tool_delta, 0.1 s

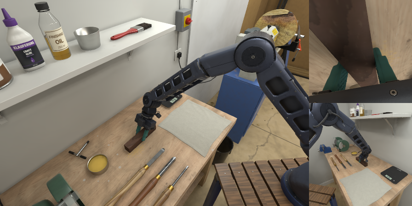R -107 778 608, -33 86 -38, 75 0 -66, 40. Camera 1682, -2 66 75, 100 4 0

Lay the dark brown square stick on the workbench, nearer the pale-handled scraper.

R500500500500501500532
